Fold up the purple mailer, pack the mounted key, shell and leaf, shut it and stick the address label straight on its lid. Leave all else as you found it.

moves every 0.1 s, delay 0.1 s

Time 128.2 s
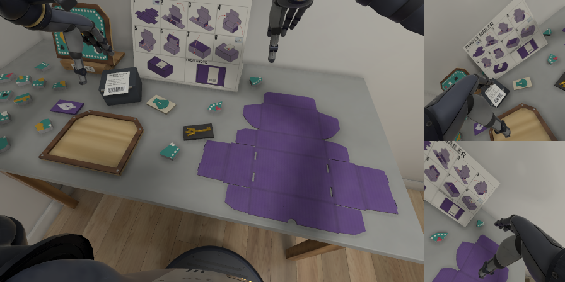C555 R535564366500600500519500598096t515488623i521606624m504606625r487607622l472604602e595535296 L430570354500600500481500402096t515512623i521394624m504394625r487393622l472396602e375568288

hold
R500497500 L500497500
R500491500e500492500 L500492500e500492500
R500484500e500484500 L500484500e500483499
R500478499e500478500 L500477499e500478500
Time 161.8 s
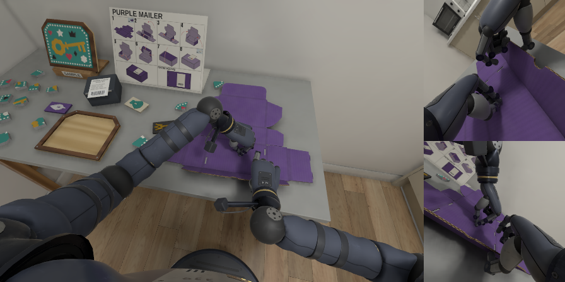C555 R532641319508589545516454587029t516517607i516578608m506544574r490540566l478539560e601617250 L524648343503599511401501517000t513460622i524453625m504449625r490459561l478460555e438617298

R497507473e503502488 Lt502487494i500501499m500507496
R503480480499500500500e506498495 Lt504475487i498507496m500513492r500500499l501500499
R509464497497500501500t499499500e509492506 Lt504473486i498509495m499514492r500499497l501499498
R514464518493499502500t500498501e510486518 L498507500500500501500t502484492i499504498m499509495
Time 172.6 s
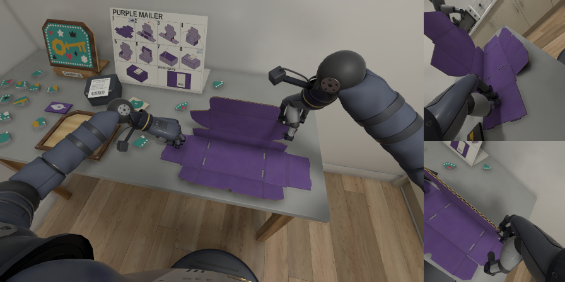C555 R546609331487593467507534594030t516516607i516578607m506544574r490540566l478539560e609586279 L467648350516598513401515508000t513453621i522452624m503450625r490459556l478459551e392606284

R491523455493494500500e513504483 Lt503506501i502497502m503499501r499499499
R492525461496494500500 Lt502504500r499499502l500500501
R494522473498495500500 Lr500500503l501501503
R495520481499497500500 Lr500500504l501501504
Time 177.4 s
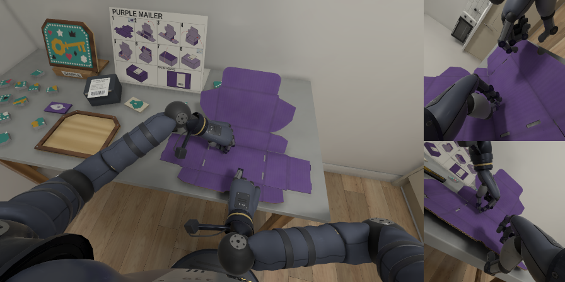C555 R518644306511589544521455587030t516516607i516578607m506544574r490540566l478539560e588616266 L509644343517597519402514515000t515458622i524450625m506450626r490458561l478459555e416614294

hold
hold
R500501500e500503496 L499507500
R500502501e500505493 L499514499
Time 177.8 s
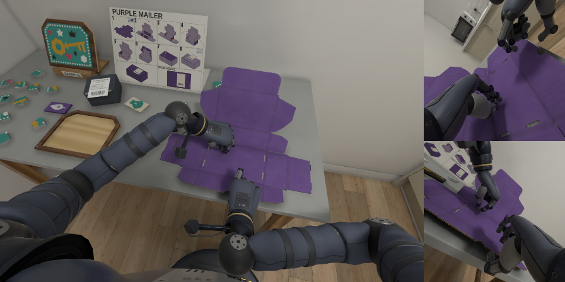C555 R518643306511589544521455587030t516516607i516578607m506544574r490540566l478539560e588616266 L509644343517597519402514515000t515458622i524450625m506450626r490458561l478459555e416614294

R500503501e500505492 L499517499
R501503503501501500500e500504491 L499515499
R503505508e502505489 L498513500
R503507514e503505489
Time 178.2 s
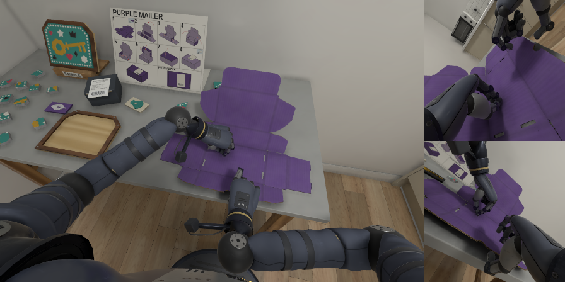C555 R518645307511589544522454586030t516516607i516578607m506544574r490540566l478539560e588619264 L509648343518596519402515515000t515459622i524452625m506450625r490458561l478459555e416615293

R504507517e504502495
R504504517
R504491518
R505477520
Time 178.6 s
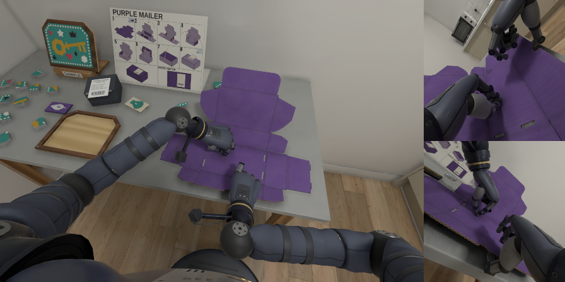C555 R520646314511589544522454586030t516515607i516578607m506544574r490540566l478539560e589619261 L509648343518596519402515515000t514459623i524452625m506450625r490458561l478459555e416615293

R507475526
R508482532499500501500t499502499e506487516 Lt500499499
R508492534494500502500e506486516
R508500533489500503500t499503498
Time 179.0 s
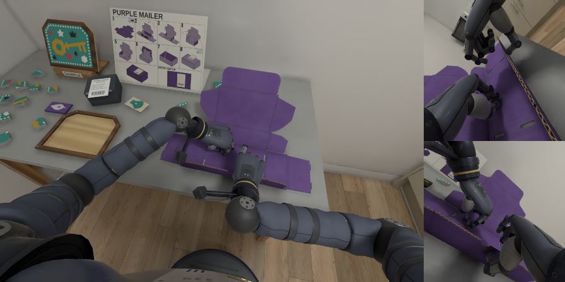C555 R523638326510591541522458588032t516514608i516578607m506544574r490540566l478539560e592614269 L509648343518596519402515515000t514459622i524452625m506451625r490458561l478459555e416615293

R507508530485500504500
R506513526484500504500t499503498
R504509516490500503500
R502504507
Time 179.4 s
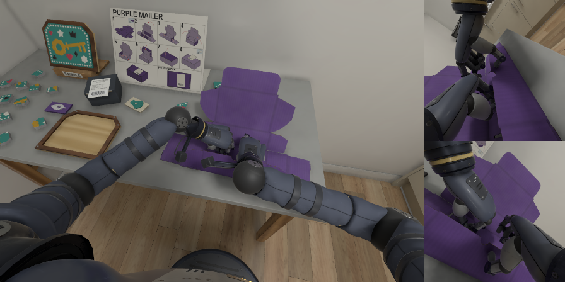C555 R525641335506597523524476594029t516517607i516578607m506544574r490540566l478539560e592611271 L509648343518596519402515515000t514459622i524452625m506451625r490458561l478459555e416615293

L497513500
R500501501501500499500
R498496495506500497500
R496491486512500496500t500500499
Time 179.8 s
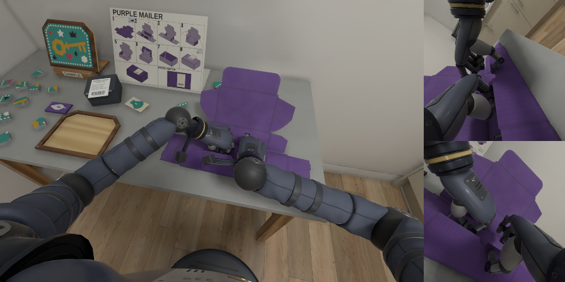C555 R525641335506597524524475594028t516517606i516578607m506544574r490540566l478539560e592611272 L509648343518596519402516515000t514459622i523452625m506451625r490458561l478459555e416615293

R495491480515500496500t500499500e501505493 Li501499501
R494495477514500497500e500506492
R493503472508500498500t500498500e497510489
R492510469503500499500e495512487
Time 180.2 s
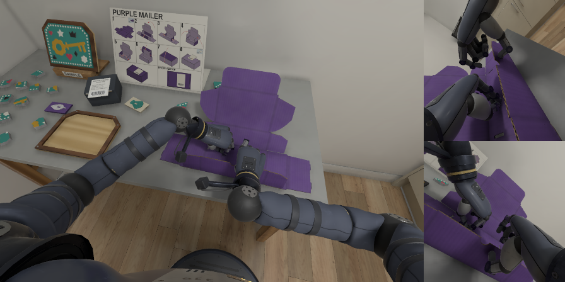C555 R523637326510590543522456587029t515517606i516578607m506544574r490540566l478539560e592613269 L509648343518596519402516515000t514459622i524453625m506451625r490458561l478459555e416615293

R494508479 L497513500
hold
Rt501499500
R500502502
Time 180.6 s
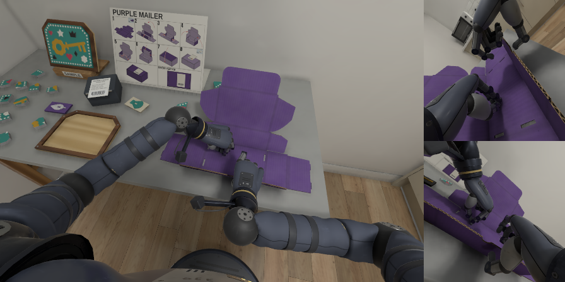C555 R521640318511589544522454586029t515517607i516578607m506544574r490540566l478539560e590617265 L509648343518596519402516515000t514460622i524453625m506451625r490458561l478459555e416615293

hold
R500498500
R502484493498499502500
R507470488495498504500
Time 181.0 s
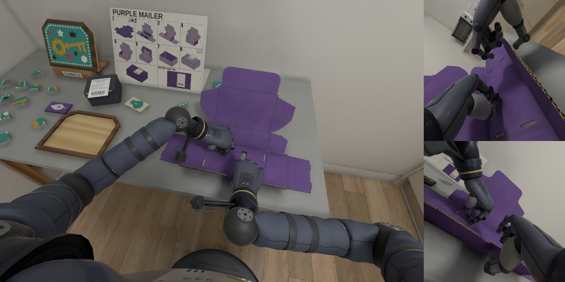C555 R521638317511589544521455587030t516516607i516578607m506544574r490540566l478539560e590617265 L509648343518596519402516515000t514460622i524453625m506451625r490458561l478459555e416615293

R523471498491496508500e531481497
R537478513487493511500 Li500499500
R544484521486493513500
R546490522487494515500
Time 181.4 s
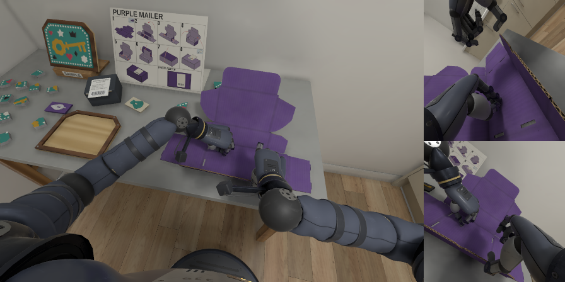C555 R532627318496595530519471594030t516516607i516578607m506544574r490540566l478539560e603609263 L509648343518596519402516515000t514459622i524453625m506451625r490458561l478459555e416615293

R546497521489496515500 Lt500498500
R546503519491498514500
R546510517493500514500e531465466
R546515516495502514500
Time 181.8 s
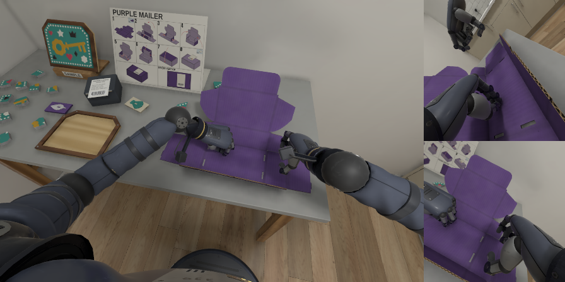C555 R551626326474595515519490598030t516516607i516578607m506544574r490540566l478539560e624592249 L509648343518596519402516515000t514459622i524452625m506451625r490458561l478459555e416615293

R546517516496503513500
R543516514497503512500
R526510509498502508500
R508504504
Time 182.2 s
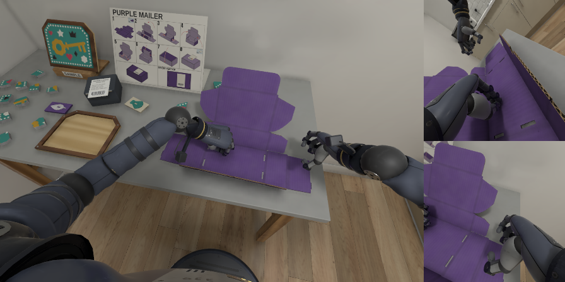C555 R570632331457589511524500597030t516516607i516578607m506544574r490540566l478539560e632581238 L509648343518596519402515515000t514459622i524452625m506451625r490458561l478459555e416615293

hold
hold
hold
hold
R499502502
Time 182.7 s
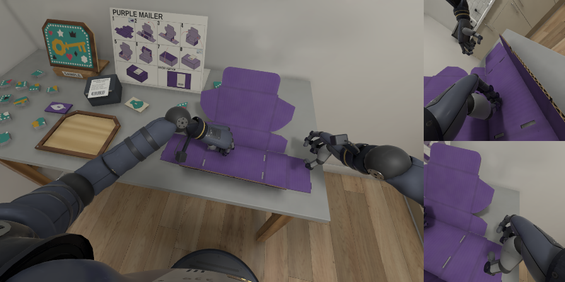C555 R570633331456589511524500597030t516516607i516578607m506544574r490540566l478539560e632580237 L509648343518596519402515515000t514459622i524452625m506451625r490458561l478459555e416615293

R499502503 Lt499499499
hold
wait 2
R500501502
R499501505 L496513503 B498500498
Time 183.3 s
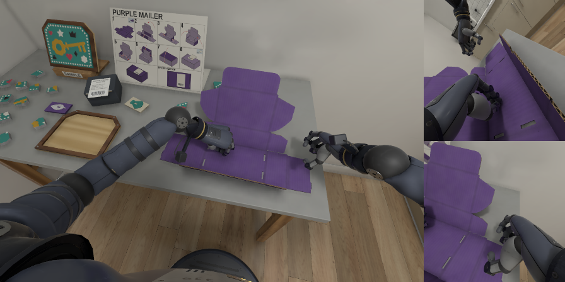C555 R570633332456589511524500597030t516516607i516578607m506544574r490540566l478539560e632581237 L509648343518596519402516515000t514460622i524452624m506451625r490458561l478459555e416615293

R498501509 L495513507500499502500 B495500494
R498501512500499500500 L495513510 B491500490
R498501514 L495513512500499502500 B489500488
R498501515500499500500 L495513512500498502500t500498500 B489500488
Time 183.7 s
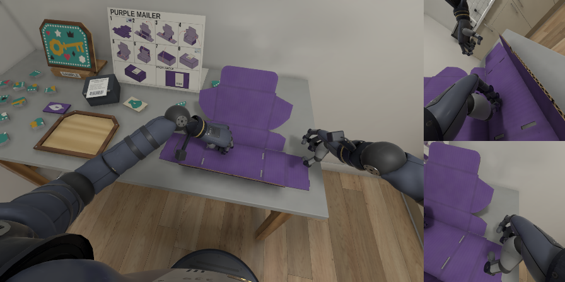C555 R569633334456589510523500597030t516516607i516578607m506544574r490540566l478539560e631582240 L508648345518597519402515514000t513460622i523454624m506451625r490458561l478459555e416615294

R496501515 L495512511 B490500489
R496501514500499500500 L494512509500499501500t502486495i501500500m499506496 B492500491
R496501509500498500500 L495512505499499500500t504474488i498506497m499512492r500500499l501500499 B496500495
R496502506 L495512502499498500500t506467483i497510495m498515490r500500498l500500498
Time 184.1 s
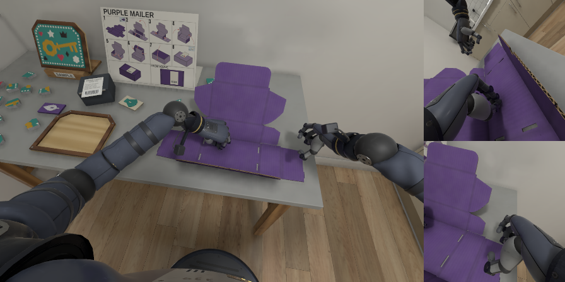C555 R568633340456589510521500598030t516516607i516578607m506544574r490540566l478539560e629584245 L506648350516597520402514512000t513460622i523456623m506451625r490458561l478459555e417614295

R494501506500499500500 L493512501i497509495r500499497
R494501505 L492512501500499501500t506471485i497509495l500499498
R497501504499499500500 L494512502i499511494r500499498l500499498
Lr499499498
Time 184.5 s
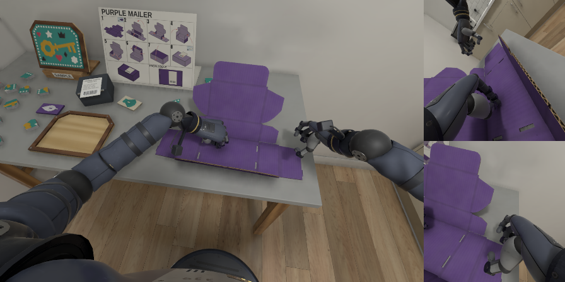C555 R565633342455589509520500598030t516516607i516578607m506544574r490540566l478539560e628586247 L504649350517596520402515510000t511455621i520455623m507449626r490458558l478459553e415614294

R500501501500500500500 Lt507473486
L495512500
Lt506481490i499508496m498514492r500499498l500499498
Lt505489494i501504498m498510494
